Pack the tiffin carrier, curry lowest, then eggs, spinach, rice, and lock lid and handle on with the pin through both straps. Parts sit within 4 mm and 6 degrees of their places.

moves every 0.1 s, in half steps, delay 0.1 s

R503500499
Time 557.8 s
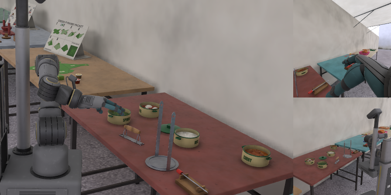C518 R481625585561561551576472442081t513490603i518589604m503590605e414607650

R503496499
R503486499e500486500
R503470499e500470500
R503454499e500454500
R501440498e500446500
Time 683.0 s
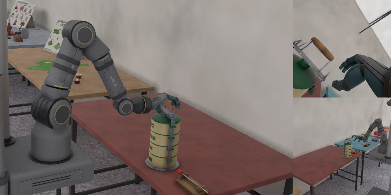C518 R538644635569565532559424529036t513515605i518564606m503563605e458567598

R519636459503488500500e604604575
R517636463503490500500e600616562
R516634468503490500500
R516632470500490500500
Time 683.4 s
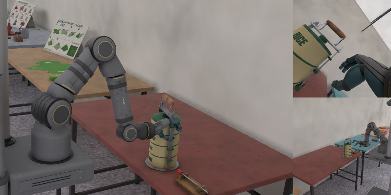C518 R542666629567564537556423532036t513515605i518564606m503563605e474585609

R514618478500492500500
R516600485500494500500
R513574493
R511548500
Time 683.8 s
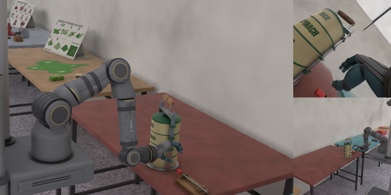C518 R544684626565564540554423534036t513515605i518564606m503563605e484602611

R508526500
hold
hold
hold
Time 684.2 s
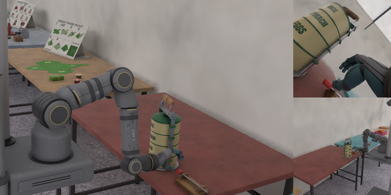C518 R545689626565564540554423534036t513515605i518564606m503563605e485605611

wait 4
R501506501t500503500i500498500m500499500
R504516504501498501500t501511498i500492499m500496499
R510530507t500503500i500497500m500498500
R514538509t501511498i500492499m501495499
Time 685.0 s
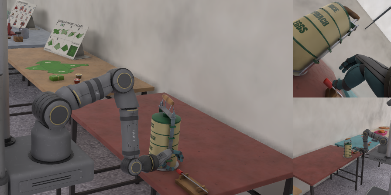C518 R546691626565564541554423534027t513521604i517560605m503561605e486607611

R515540510t499496501i500502500m501500500
R518536510
R517528509t499494501
R513520507
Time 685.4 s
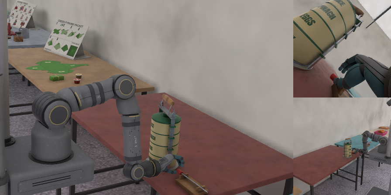C518 R548697628565564541554423534028t513519604i518560605m504560605e488613611

R507512504m499500500
hold
hold
hold
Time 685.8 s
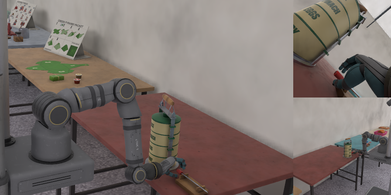C518 R549699629565564541554423534030t512518605i518561605m503560605e488614611

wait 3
R501500499t500505500i500496500m500496500
hold
Rt500505500i500496500m500496500
R501500499t500505500i500496500m500496500
Rt500504500i500496500m500496500
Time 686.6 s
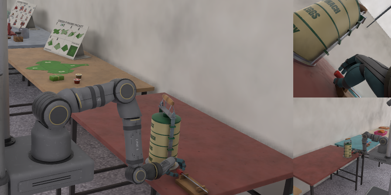C518 R549699629565564541554423534021t513523605i517557605m503556605e488614611

Rt500504500i500496500m500496500
Rt500505500i500496500m500495500
Rt500505500i500496500m500495500
Rt500501500i500499500m501500500
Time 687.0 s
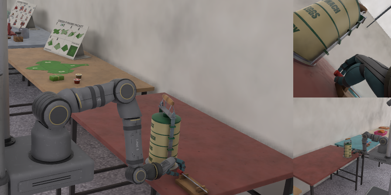C518 R550699629565564541554423534013t513527605i518553605m503552606e488614611

Rt501508497i500496498m501498498
Rt501514495i500492497m501496498
Rt502518493i500490496m500494497
hold
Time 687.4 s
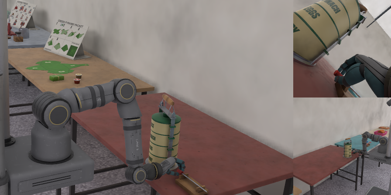C518 R550699629565564541554423534011t513528604i518552605m504552605e488614611

Ri499489496m500493497
hold
hold
hold
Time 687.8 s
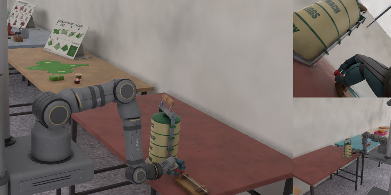C518 R550699629565564541554423534010t513529604i518552605m504552605e488614611

hold
hold
Rt502516494
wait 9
Re512496480
Re519494468
hold
hold
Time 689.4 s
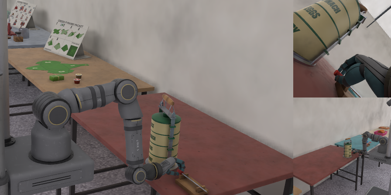C518 R550699629565564541554423534010t513529604i518551605m504552605e490614607

hold
hold
R501490499
R501476499
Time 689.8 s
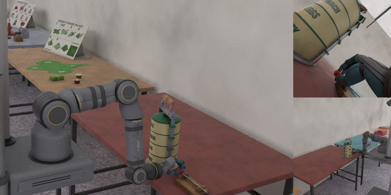C518 R550699629565564541554423534010t513529604i518551605m504552605e490613607

R501454499
R500432500
R500410500
R500396500
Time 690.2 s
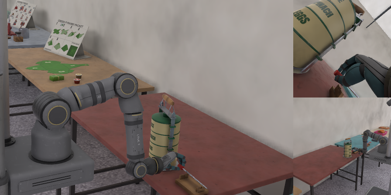C518 R550690629565564541555423534010t514529604i518552605m504551605e488604606

R500388500
R500386500
R503384503
R506384509500500497500
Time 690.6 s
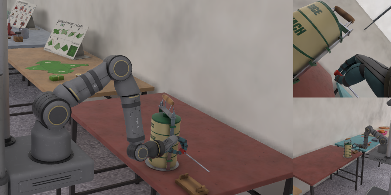C518 R550671629565564541555423534010t514529604i518552605m504551605e481588604

R512384521499502493500
R521382533497504489500
R528382548496506484500
R532382558496508482500
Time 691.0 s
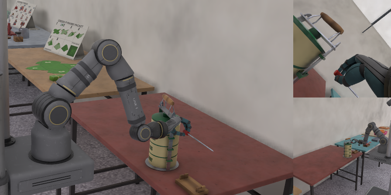C518 R553652633568561539551421534010t514529604i518552605m504551605e471576600

R530384568496508482500
R530384574496510482500
R525390582497510483500
R520394589499510482500
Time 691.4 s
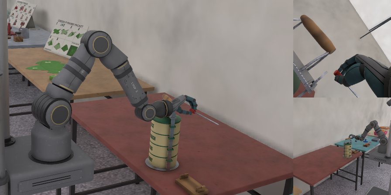C518 R558634645576555534545417534010t514529604i518552605m504551605e464570599

R512400598500510483500
R504406605502512484500
R495416612502512487500
R486428617504512490500
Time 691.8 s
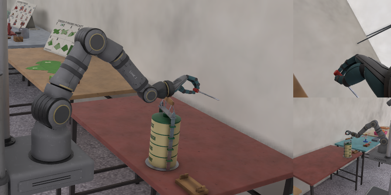C518 R559618661583548529539413531010t514529604i517552605m504551605e460570603

R472446623504512493500
R460462625506512497500
R448484627504510501500
R438502622506510506500
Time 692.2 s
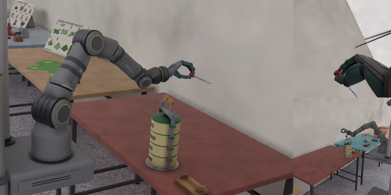C518 R554610681586545525539412526010t514529604i517552605m504551605e457574611

R429520617506508509500
R424536608506506511500
R420550601504502513500
R418560594505500514500
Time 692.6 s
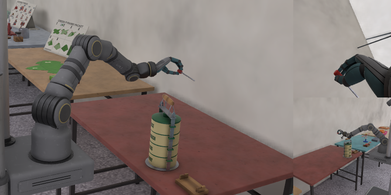C518 R542615700584549523545413522010t514529604i517552605m504551605e455581620

R417570584504500516500
R417576575503498517500
R417582570501498516500
R419584563501496516500
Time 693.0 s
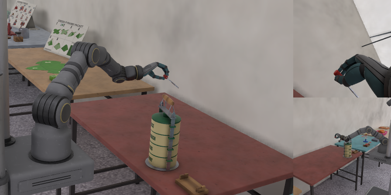C518 R528627713579556524552417521010t514529604i517552605m504551605e453589628

R423586556501496516500
R429584547501494516500
R443570530500496514500
R459554515500496511500
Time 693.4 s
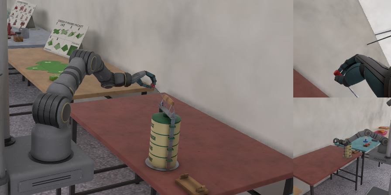C518 R516641722574562526558422522010t514529604i517552605m504551605e450597633

R477532500
R492518491
hold
hold
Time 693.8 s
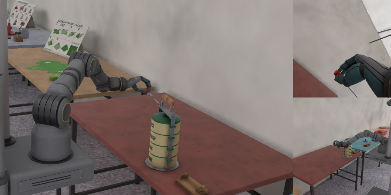C518 R513646722572564527560423522010t514529604i517552605m504551605e449598633

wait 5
R501498496499500499500
R500498492496498499500
R499498490
R499498490493498499500
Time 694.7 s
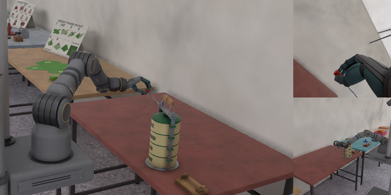C518 R513646721572564526560423524010t514529604i517552605m504551605e449597633

R500498492496498499500
hold
hold
hold
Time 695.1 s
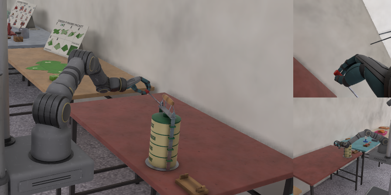C518 R513646720572564526559424526010t514529604i517552605m504551605e449596632

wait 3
R501500496
R501500493
R504500487
R507500482
R509500477
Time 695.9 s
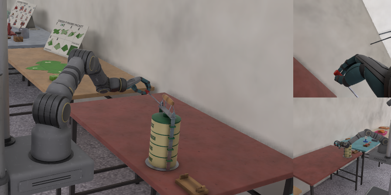C518 R513646719572564526559423526010t514529604i517552605m504551605e449595632

R509500475
R509498477
R507498482
hold
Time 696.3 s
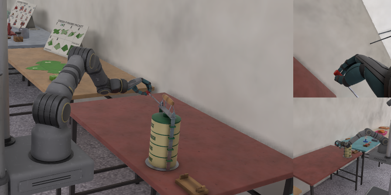C518 R514646715572564526559423526010t514529604i517552605m504551605e450592630

hold
hold
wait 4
R506500480
R515500461
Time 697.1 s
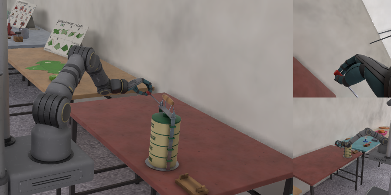C518 R514646715572564526559424526010t514529604i517552605m504551605e450592630

R522500434
R528498417
R532498404497500500500
R535498401
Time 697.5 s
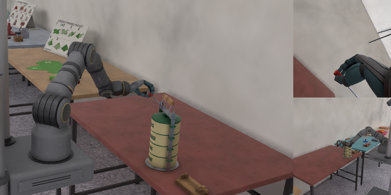C518 R518646705572564526559423526010t514529604i517552605m504551605e450585625

R534500403
R531500411
R526500427
R520500444
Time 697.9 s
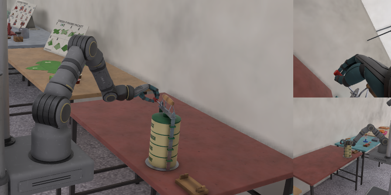C518 R523646690572564525559424527010t514529604i517552605m504551605e452578619

R516500456
R513500465
R509498472
R507498479
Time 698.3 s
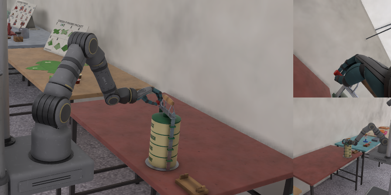C518 R525646683572565525559424527010t514529604i517552605m504551605e452576616

hold
hold
hold
hold
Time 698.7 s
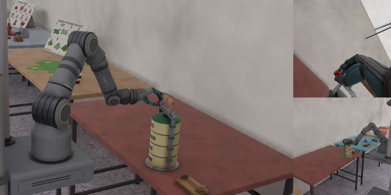C518 R526646681572565525559424527010t514529604i517552605m504551605e452576616

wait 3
Rt501508498i500494499m500497499
Rt499500500i500499500m500499500
Rt500499500i500501500m500501500
Rt500499500i500502500m500502500
Rt500499500i500503500m500503500
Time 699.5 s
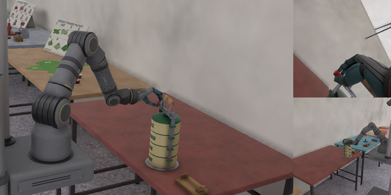C518 R526646681572565525559424527013t514527605i518553605m504552605e452576616

Rt500498500i500503500m500503500
Rt500491500i500508500m500509500
Rt499490500
Ri500506500
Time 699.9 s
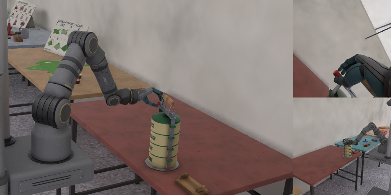C518 R526646681572565525559424527023t514522605i518558605m504558605e452576616

hold
Rm500501500
hold
R499498499
R496494499
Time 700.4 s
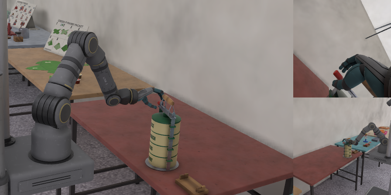C518 R526646681572565525559424527033t513516605i518562605m504562605e452576616

R486486500
R475474500
R462460501
R448444501
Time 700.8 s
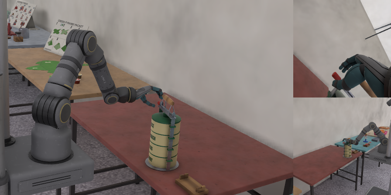C518 R522643681572565525559424527034t513516605i518562605m504562605e450573614

R438432499
R431422498
R429422496
R434426498
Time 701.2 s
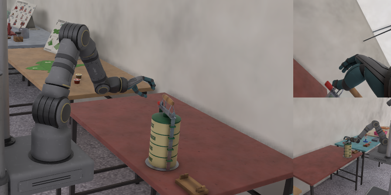C518 R511631681572565525559424527034t513516605i518562605m504562605e444567606

R446440497
R462454498
R477472497
hold
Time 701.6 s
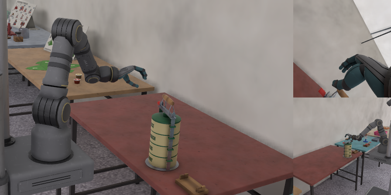C518 R504623680572564525559424527034t513516605i518562605m504562605e441563600

R496494499
R500498500
hold
hold
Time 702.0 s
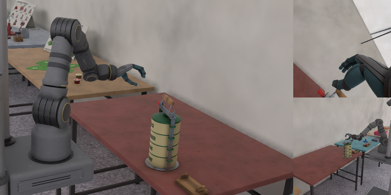C518 R503622680572565525559424527034t513516605i518562605m504562605e440563599

hold
hold
hold
hold
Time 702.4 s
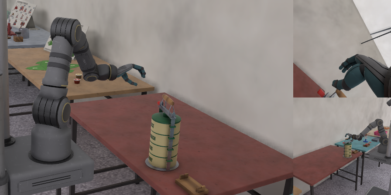C518 R503622681572565525559424527034t513516605i518562605m504562605e440563599

hold
hold
hold
hold
